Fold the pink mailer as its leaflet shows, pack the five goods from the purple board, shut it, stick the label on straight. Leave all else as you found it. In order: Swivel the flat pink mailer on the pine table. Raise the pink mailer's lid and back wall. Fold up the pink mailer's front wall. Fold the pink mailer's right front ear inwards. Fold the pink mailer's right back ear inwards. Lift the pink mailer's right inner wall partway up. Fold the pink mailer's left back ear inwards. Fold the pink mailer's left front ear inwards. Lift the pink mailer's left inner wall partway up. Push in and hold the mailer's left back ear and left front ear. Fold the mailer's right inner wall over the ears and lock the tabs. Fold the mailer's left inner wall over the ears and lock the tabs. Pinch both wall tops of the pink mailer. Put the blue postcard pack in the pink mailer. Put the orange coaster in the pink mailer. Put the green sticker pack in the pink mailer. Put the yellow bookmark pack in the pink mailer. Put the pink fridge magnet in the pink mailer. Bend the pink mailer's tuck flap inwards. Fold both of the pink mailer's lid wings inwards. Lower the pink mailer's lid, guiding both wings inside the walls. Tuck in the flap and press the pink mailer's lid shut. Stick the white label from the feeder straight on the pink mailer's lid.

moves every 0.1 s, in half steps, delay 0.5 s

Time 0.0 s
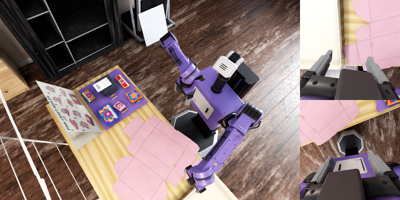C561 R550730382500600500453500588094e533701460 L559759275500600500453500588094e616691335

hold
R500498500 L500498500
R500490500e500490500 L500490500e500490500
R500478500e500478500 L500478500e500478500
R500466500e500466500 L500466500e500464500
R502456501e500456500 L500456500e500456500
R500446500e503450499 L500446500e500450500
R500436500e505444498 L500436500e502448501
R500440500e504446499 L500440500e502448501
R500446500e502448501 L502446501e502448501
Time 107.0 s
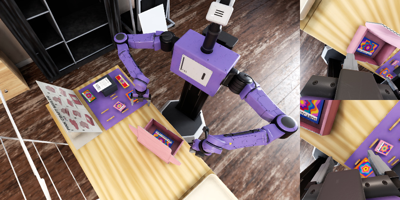C561 R489770394497599488400496499094e460717475 L564758312473595515409469529000e658703326

R486570533
R497544508
hold
hold
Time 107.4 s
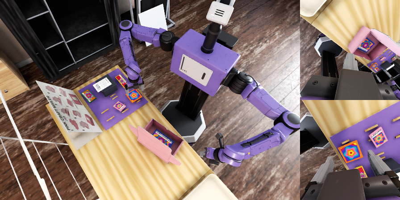C561 R479773418500600497410498455094e467713501 L574752306466591525409461515000e667704331

hold
R501518503495500507500
R505536504492502512500
R509550505488502515500
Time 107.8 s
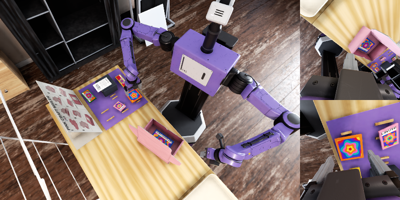C561 R477784424500600500419500441094e470713506 L574752306466591525409462515000e667704331

R509550505488502515500
R503542503
R498532499496500505500
R493518495
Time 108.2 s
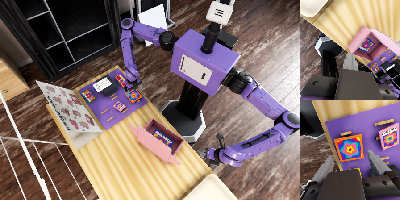C561 R477786424498600499419498442094e469713506 L574752306466591525409462515000e667704331

R490510492501500498500
R491508495508500490500
R495510496514500479500
R498508499513500481500
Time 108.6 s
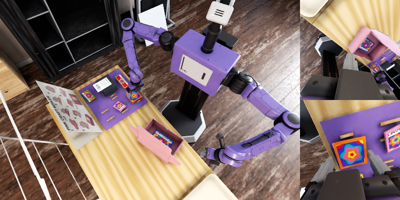C561 R478794425490599493419488443094e470714508 L574752306466591525409462515000e667704331

L498500499502500501500
hold
hold
R500500500500500500487
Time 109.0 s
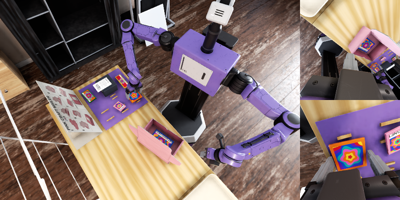C561 R477797424493600496418492443094e469715506 L574752306466591525409462515000e667704331

hold
hold
hold
R500498500
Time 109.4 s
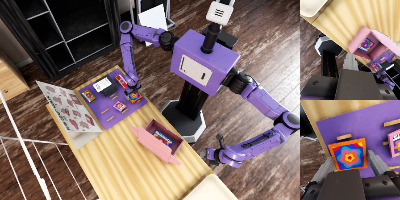C561 R476798424500600500418500443094e468716503 L574752306466590525409461515000e667704331

R500490500
R500478500
R500454500
R500438500 L502500501
R502448501
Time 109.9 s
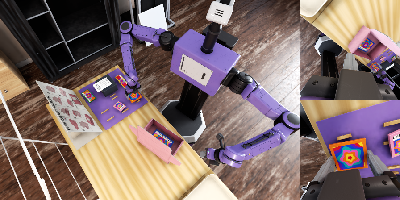C561 R476798424500600500418500443089e468716503 L574752306466590525409461515000e667704331

hold
hold
hold
hold
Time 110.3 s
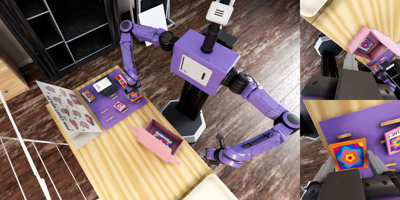C561 R476793424500600500418500443089e468715504 L574752306466590525409461515000e667704331

hold
R500470500
R502440494
R514414473500496500500
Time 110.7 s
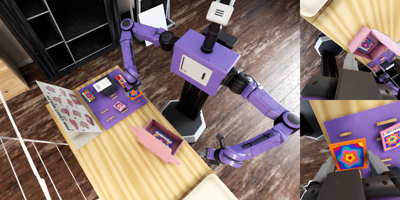C561 R476788424500600500418500443089e469714505 L574752306466590525409461515000e667704331

R529412447500494500500
R547434413500488500500e458518407 L500500500
R558464389500486500500e454528372
R564490376500484500500e460530348
R567498375500486500500e473524347
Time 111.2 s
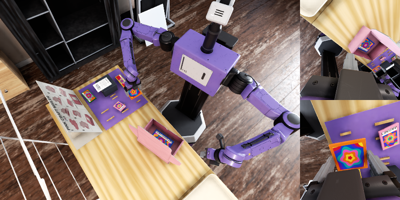C561 R476783424500600500418500443089e469713506 L574752306466590525409461515000e667704331

R567498375500486500500e488518347
R569498376498484499500e503516351
R567500375497484501500e518514352
R568500373497484501500e527508361
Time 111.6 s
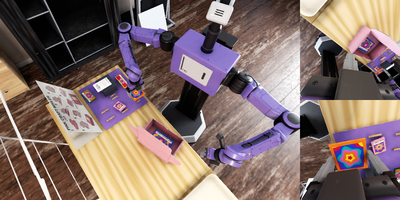C561 R483771411500600500422500438089e463715492 L574752306466590525409461515000e667705331

R568500373497486501500e542508362
R568500373498484499500e551506372
R567500375496486499500e562506378
R566506377496486499500e572508385
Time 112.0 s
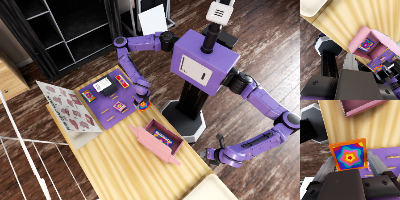C561 R495771389500600501428501431089e460719464 L574752306466590525409461515000e667705331

R562526384e578518398
R556552395e581530414
R536590428e566552445
R518614460e544560477
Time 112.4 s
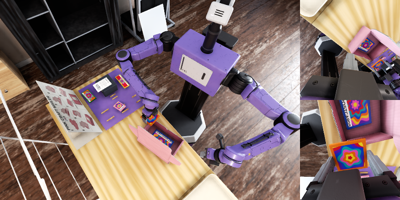C561 R508771367500600502434501425089e467720439 L574752306466590525409461515000e667704331

R503608486e524556498
R496584499497500501500e513542505
R497556501e509528505
R497538501
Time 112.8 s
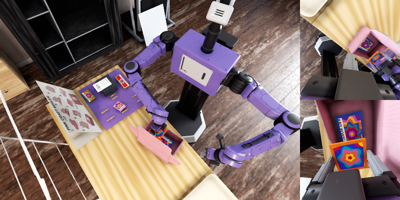C561 R519775346501600502439502421089e481722420 L574752306466590525409461515000e667704331

R498524499
R497516501
hold
R497504501500500500514
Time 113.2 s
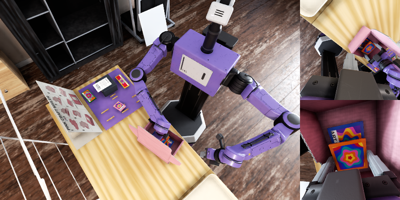C561 R522793341501600501439501421089e488732417 L574752306466590525409461515000e667704331

hold
hold
hold
hold
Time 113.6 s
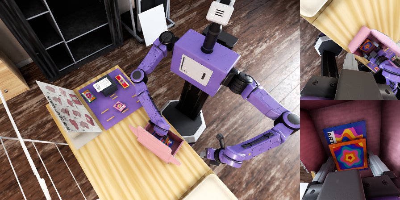C561 R522798341500600500439500421089e489734417 L574753306466590525409461515000e667704331

hold
R501468503
R501432504e485472499
R497390508e473450503
R486374516e467442510
